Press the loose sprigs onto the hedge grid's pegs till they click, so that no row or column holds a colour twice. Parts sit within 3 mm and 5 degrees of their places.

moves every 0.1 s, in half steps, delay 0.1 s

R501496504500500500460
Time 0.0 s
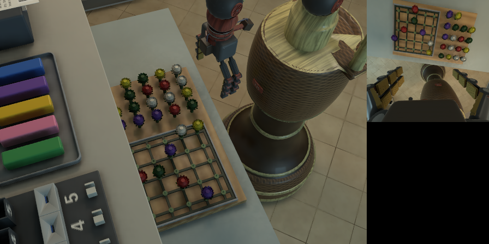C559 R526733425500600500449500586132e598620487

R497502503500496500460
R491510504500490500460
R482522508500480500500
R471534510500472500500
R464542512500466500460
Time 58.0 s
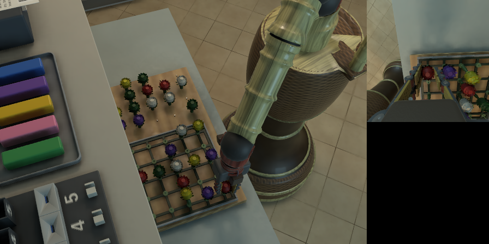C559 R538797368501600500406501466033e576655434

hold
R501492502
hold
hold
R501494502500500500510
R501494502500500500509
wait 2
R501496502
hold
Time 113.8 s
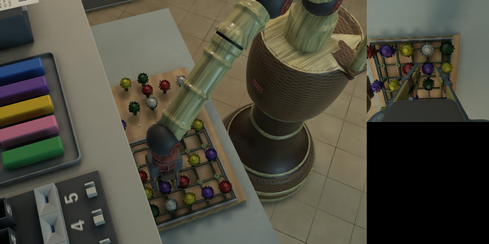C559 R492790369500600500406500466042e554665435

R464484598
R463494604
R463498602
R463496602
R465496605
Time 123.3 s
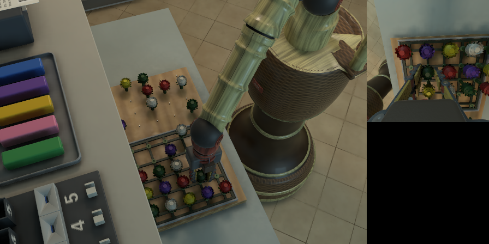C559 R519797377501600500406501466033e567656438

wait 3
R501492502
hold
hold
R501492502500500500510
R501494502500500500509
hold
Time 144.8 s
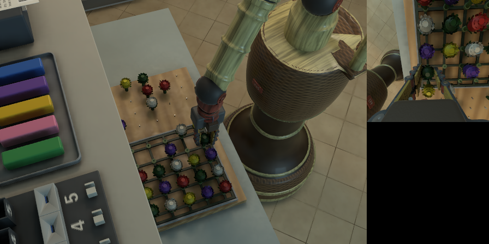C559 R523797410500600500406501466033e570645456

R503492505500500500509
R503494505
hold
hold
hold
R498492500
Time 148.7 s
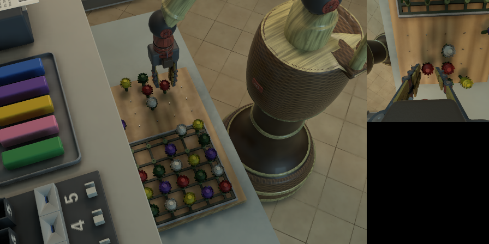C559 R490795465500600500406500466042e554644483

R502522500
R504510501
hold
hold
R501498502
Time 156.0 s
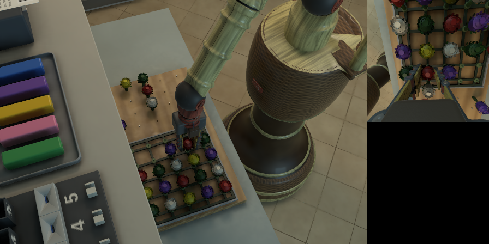C559 R510797405501600500406501466033e562650453

R501494504
R501494504500500500500
hold
hold
R500490500
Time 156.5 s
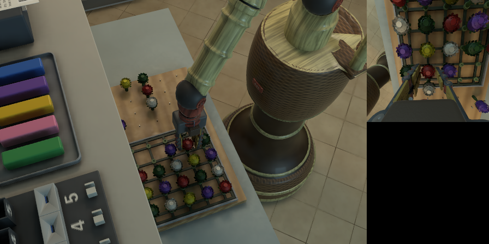C559 R510797406500600500406500466042e562650453

R500476502
R499456504
R498438510
R483438527
R460456556
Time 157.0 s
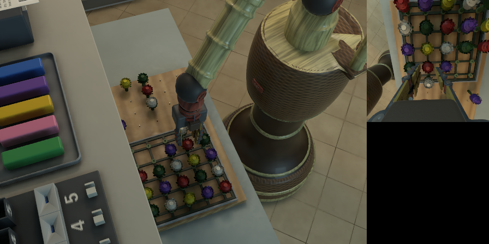C559 R509787406500600500406500466042e565646456

R444480581
R438492588
R440494588
R440496586
R442500587
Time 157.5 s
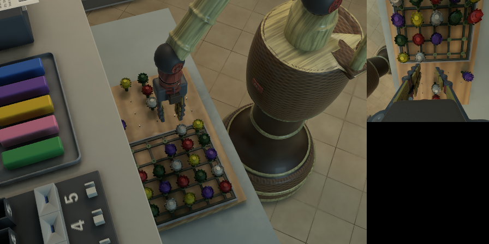C559 R494783427501600499406500466042e561643466

R440506586
R444514579
R456524565
R473528545
R487522520
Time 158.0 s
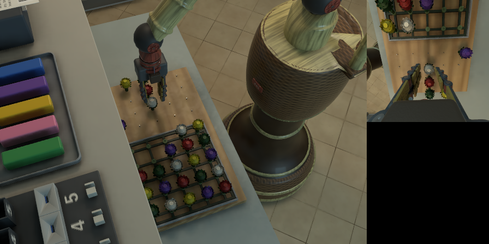C559 R480788446501600499406501466042e552646475

R499514506
hold
hold
hold
R502498500
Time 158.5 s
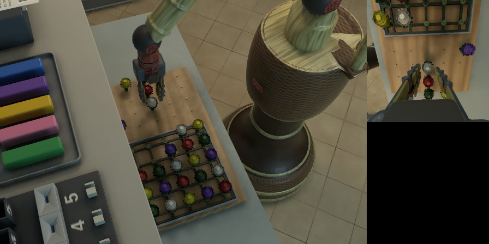C559 R480791448500600500406500466042e550648475

hold
hold
R502498500
R502498499
hold
hold
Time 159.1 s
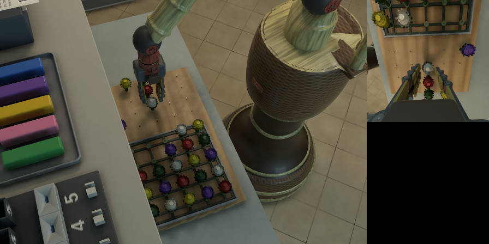C559 R480791447500600500406500466042e550648475

R501496502
R501498502500500500504
R501508502
R501518502
R501530502
R501534502
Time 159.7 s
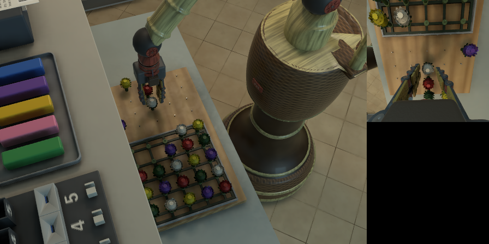C559 R480794447500600500406500466046e549649474

R501532502
R502522500
R504510501
hold
R501496502
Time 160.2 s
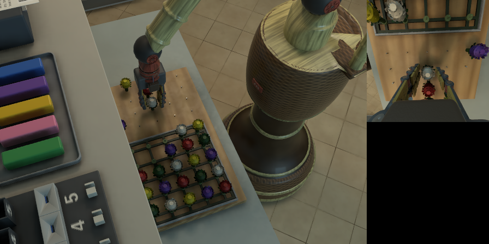C559 R480801447500600500406500466046e545653473

hold
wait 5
R501496502500500500479
hold
hold
hold
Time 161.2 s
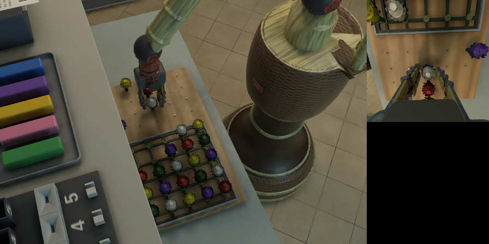C559 R480800447500600500406500466046e545653473

hold
hold
hold
hold
R500490500
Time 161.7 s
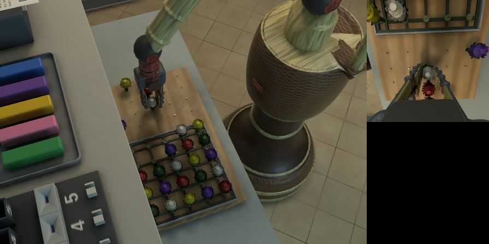C559 R480800447500600500406500466033e545653473

R500476500
R499462487
R494454466
R490458438
R486466414
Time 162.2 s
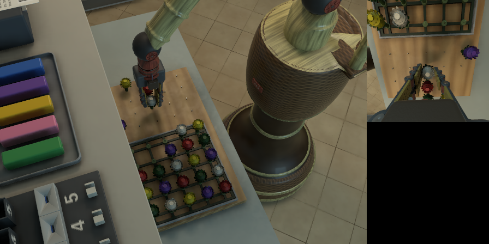C559 R479795446500600500406500466033e548651473

R484482402
R481490399
R483494399
R483494399
R482496401
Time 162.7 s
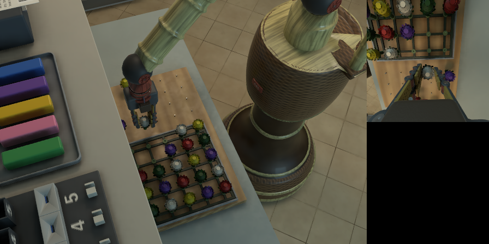C559 R474790419501600501406501466033e546656460

R482498401
R483500408
R487502419
R491506444
R495512478
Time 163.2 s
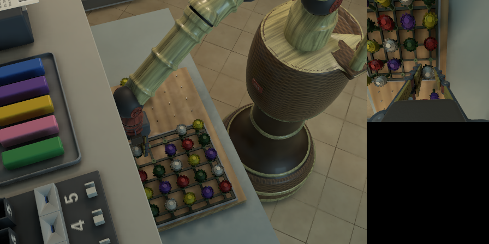C559 R469790393501600501406501466033e542667447

R499512498
hold
R503498505
hold
hold
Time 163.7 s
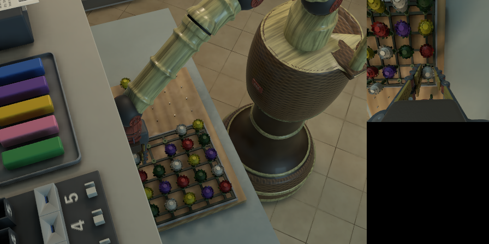C559 R469793390500600500406500466033e541670445

hold
hold
R501496504
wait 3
R501500502
R501504504
R501508504
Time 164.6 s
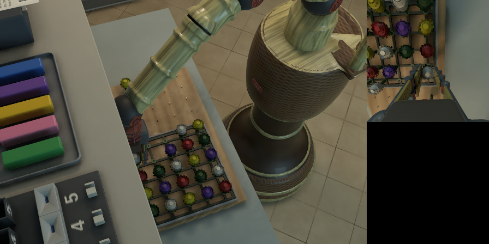C559 R469793390500600500406500466033e541670445

R501510502
R501506502
hold
hold
R501508502
R501518502
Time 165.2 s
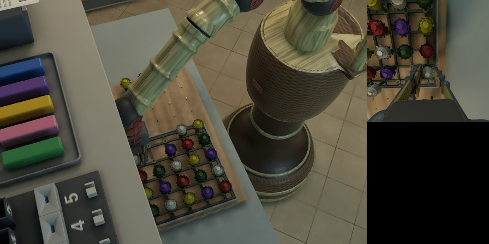C559 R469796390500600500406500466033e541671444

R501520502
hold
R501502502
R501490502
R501488502
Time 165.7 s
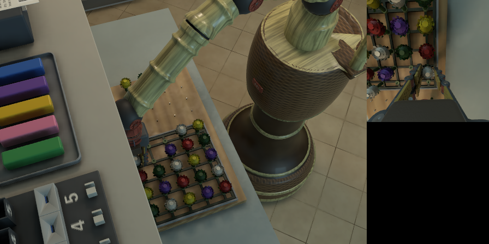C559 R469797390501600500406501466033e540673444

hold
hold
hold
hold
hold
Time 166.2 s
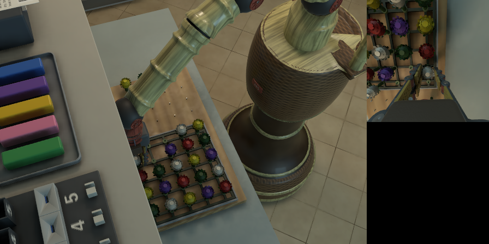C559 R469797390500600500406500466033e541671444

hold
R501494504500500500510
R501494504500500500509
R501496504
hold
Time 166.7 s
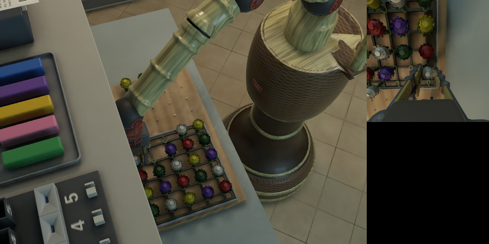C559 R469796390500600500406500466033e541671444

hold
hold
hold
hold
R501490502
R501476502
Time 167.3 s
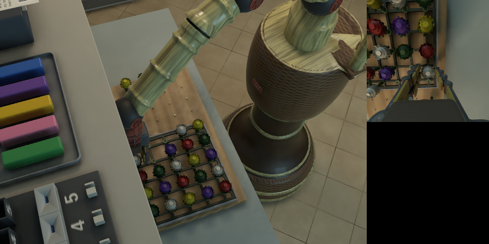C559 R469797391500600500406500466042e541671444

R501456506
R499436514
R495434540
R488454575
R484480603
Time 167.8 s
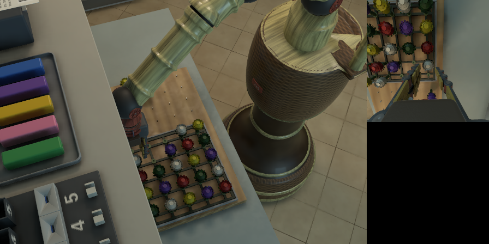C559 R468787392500600500406500466042e543664448

R480492610
R482496611
R482498609
R482496611
R484496611
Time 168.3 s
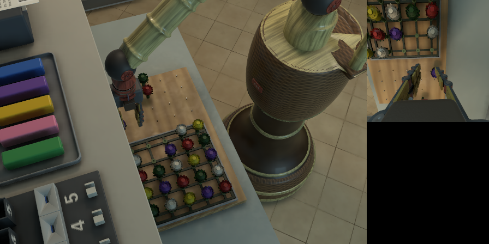C559 R464783418500600500406500466042e542657463

R484496611
R482498611
R482500611
R482506609
R485514599
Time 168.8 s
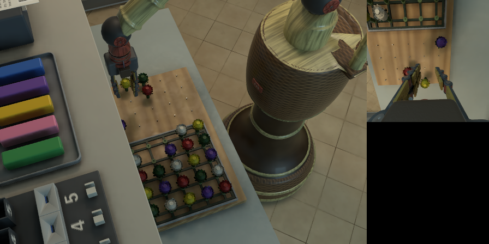C559 R458783450500600500406500466042e541653477

R489524580
R494526552
R499522522
R501512502
R503504497
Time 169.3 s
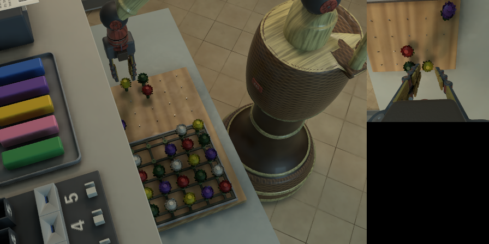C559 R455790468500600500406500466042e537656485

hold
hold
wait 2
R502496499
R505496497
R505496497
